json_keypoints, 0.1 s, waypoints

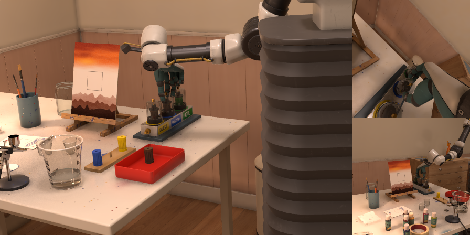R 421 -456 838, 0 0 -100, -25 -97 0, 39, tips 17 19 124, 23 74 125, 6 72 125, -10 40 64, -21 40 58. Base. Camera 205 1306 1338, 10 -95 -31, -99 -9 -6
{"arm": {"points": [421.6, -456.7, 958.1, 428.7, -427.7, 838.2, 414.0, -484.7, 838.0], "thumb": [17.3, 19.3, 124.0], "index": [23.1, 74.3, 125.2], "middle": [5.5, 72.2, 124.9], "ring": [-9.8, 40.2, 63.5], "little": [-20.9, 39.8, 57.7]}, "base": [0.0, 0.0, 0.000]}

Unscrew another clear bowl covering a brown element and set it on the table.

{"arm": {"points": [421.9, -456.7, 958.3, 426.1, -435.7, 838.2, 417.1, -478.7, 838.4], "thumb": [17.4, 53.3, 113.2], "index": [21.9, 56.8, 121.2], "middle": [5.4, 56.8, 119.5], "ring": [-9.8, 40.2, 60.6], "little": [-20.7, 39.5, 56.0]}, "base": [0.0, 0.4, 0.001]}
